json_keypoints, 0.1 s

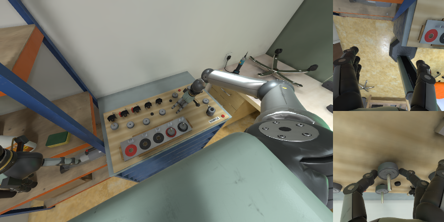R 560 -387 890, 29 16 -94, -36 93 5, 48, tips 0 -34 145, 23 103 129, 0 31 147, -23 103 129. L 347 312 1106, 0 0 -100, 0 -100 0, 126, tips 0 76 145, 23 -74 147, 0 -74 147, -23 -74 147. Base. Camera 120 -32 1555, 52 -25 -81, -43 -90 0
{"right": {"points": [524.4, -405.8, 1003.0, 571.9, -418.0, 888.4, 547.6, -355.1, 891.5], "thumb": [0.0, -33.9, 145.1], "index": [23.0, 102.8, 128.8], "middle": [0.0, 31.4, 146.8], "ring": [-23.0, 102.8, 128.8]}, "left": {"points": [347.5, 312.2, 1225.5, 347.2, 239.2, 1105.4, 347.2, 385.3, 1105.6], "thumb": [0.0, 75.7, 144.9], "index": [23.0, -74.1, 146.5], "middle": [0.0, -74.1, 146.5], "ring": [-23.0, -74.1, 146.5]}, "base": [0.0, 0.0, 0.000]}

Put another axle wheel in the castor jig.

{"right": {"points": [523.7, -405.4, 1002.8, 568.5, -410.6, 888.5, 549.5, -361.6, 891.0], "thumb": [0.0, -31.6, 145.0], "index": [23.0, 101.3, 130.3], "middle": [0.0, 28.2, 146.7], "ring": [-23.0, 101.3, 130.3]}, "left": {"points": [347.5, 312.3, 1225.4, 347.3, 239.4, 1105.4, 347.3, 385.5, 1105.5]}}
